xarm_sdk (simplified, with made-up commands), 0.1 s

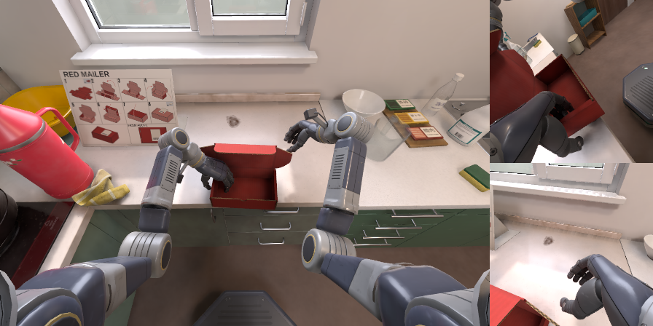R 596 -152 942, -1 52 -85, 100 -6 -5, 38, tips 15 20 124, 21 73 125, 4 74 125, -12 74 122, -28 76 109. L 498 99 818, -3 3 -100, 6 100 3, 45, tips 15 -17 124, 22 -78 126, 3 -77 125, -13 -77 121, -27 -79 109. Base. Head 0 52. Camera 104 0 1467, 62 0 -79, 0 -100 0
right.set_servo_cartesian([595.7, -152.1, 941.7, -176.6, -31.5, 85.0])
right.set_gripper_position(340)
right.move_thumb(14.8, 20.3, 124.3)
right.move_index(21.3, 73.4, 125.0)
right.move_middle(4.2, 74.0, 125.2)
right.move_ring(-12.5, 74.3, 121.9)
right.move_little(-27.7, 76.3, 109.4)
left.set_servo_cartesian([498.0, 99.3, 818.4, 178.4, -2.0, 176.5])
left.set_gripper_position(400)
left.move_thumb(14.9, -17.1, 124.4)
left.move_index(21.7, -77.7, 126.0)
left.move_middle(3.0, -76.8, 125.2)
left.move_ring(-12.6, -77.0, 121.3)
left.move_little(-27.4, -79.0, 108.9)
base.move(0.0, 0.0, 0.0)
head.move(0.0, 52.0)

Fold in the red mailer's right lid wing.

right.set_servo_cartesian([569.6, -152.0, 932.2, -176.5, -32.0, 85.0])
right.set_gripper_position(339)
right.move_thumb(14.7, 20.3, 124.3)
right.move_middle(4.2, 74.1, 125.1)
right.move_ring(-12.4, 74.9, 121.9)
right.move_little(-27.8, 76.4, 109.4)
left.set_servo_cartesian([497.0, 100.4, 803.2, 176.5, -2.9, 176.8])
left.set_gripper_position(478)
left.move_thumb(15.0, -17.0, 124.4)
left.move_index(20.7, -76.8, 126.0)
left.move_middle(2.0, -93.8, 129.2)
left.move_ring(-12.4, -76.6, 121.3)
left.move_little(-27.4, -78.7, 108.9)
